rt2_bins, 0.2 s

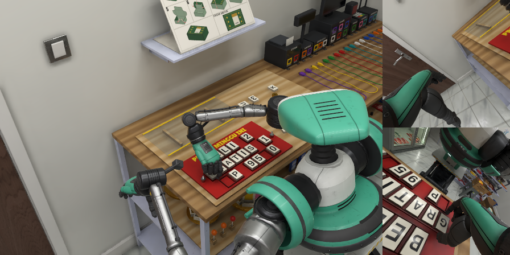R 453 96 879, 0 1 -100, -100 0 0, 33, tips 15 14 125, 15 79 125, 6 44 73, -10 41 64, -22 40 57. L 420 414 981, -1 0 -100, -100 0 1, 96, tips 15 12 123, 21 -106 124, 4 -106 125, -13 -107 122, -28 -104 102. Base. Camera -317 776 1898, 62 -48 -62, -64 -77 -5

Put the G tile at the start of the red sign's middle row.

0 128 128 133 128 128 128 166 128 128 128 128 128 128 128 128 128 128 128 129 128 128 128 128 128 128 128 128 128 0 128 128 128 128 128 128 128 128 128 128 128 128 128 128 128 128 128 128
